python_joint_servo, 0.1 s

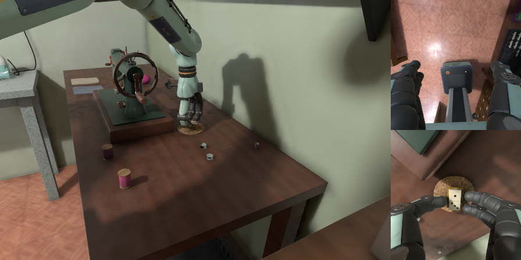R joints 52 53 -18 55 -16 62 -22, 390 -860 25, -4 -7 -100, 56 -83 4, 34, tips 0 -30 159, 15 26 160, -15 26 160. L joints -33 44 -9 92 -32 63 109, 577 -11 213, 0 0 -100, 0 -100 0, 152, tips 0 92 177, 15 -91 178, -15 -91 178. Torso joints 539. Camera -286 -374 426, 71 -53 -46, -59 -81 3
right.servo_j([0.912, 0.925, -0.318, 0.961, -0.278, 1.082, -0.378])
right.gripper.move(0.034)
right.move_thumb(0.000, -0.030, 0.159)
right.move_index(0.015, 0.026, 0.160)
right.move_middle(-0.015, 0.026, 0.160)
left.servo_j([-0.576, 0.771, -0.153, 1.605, -0.555, 1.106, 1.898])
left.gripper.move(0.152)
left.move_thumb(0.000, 0.092, 0.177)
left.move_index(0.015, -0.091, 0.178)
left.move_middle(-0.015, -0.091, 0.178)
torso.move(0.539)

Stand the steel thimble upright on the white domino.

right.servo_j([0.911, 0.919, -0.319, 0.964, -0.279, 1.086, -0.379])
right.gripper.move(0.036)
right.move_index(0.015, 0.028, 0.160)
right.move_middle(-0.015, 0.028, 0.160)
